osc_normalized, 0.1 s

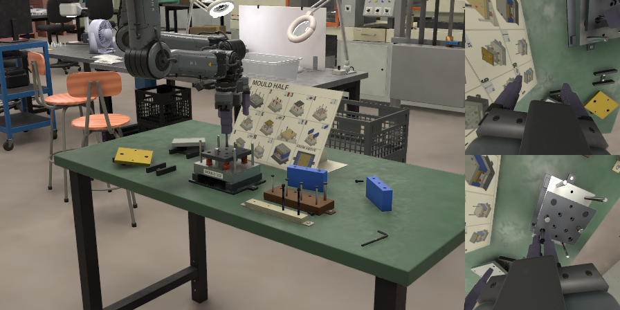R 263 41 155, 0 0 -100, -31 -95 0, 11. L 300 200 170, 0 0 -100, -94 -34 0, 80. Base. Camera 116 -1790 622, 9 95 -29, 100 -9 -2

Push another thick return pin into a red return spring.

[0.001, 0.001, -0.057, 0.000, 0.000, 0.000, 0.86, 0.000, 0.000, 0.000, 0.000, 0.000, 0.000, -0.71, 0.000, 0.000, 0.000]
